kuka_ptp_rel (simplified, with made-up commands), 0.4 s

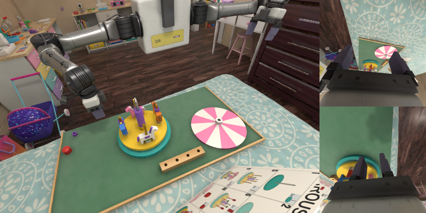R joints 99 83 -106 113 89 -83 -61, 410 -471 126, -1 1 -100, -100 -1 1, 35. L joints 86 69 -64 118 108 -99 -35, 419 321 290, 1 -24 -97, 100 4 0, 94. Torso joints 166. Base. Camera 926 -345 542, -70 20 -68, 36 93 -9

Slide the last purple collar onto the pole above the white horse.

R: PTP_REL {A1 -4.80, A2 5.10, A3 -0.47, A4 -9.74, A5 -0.76, A6 5.09, A7 -14.54}
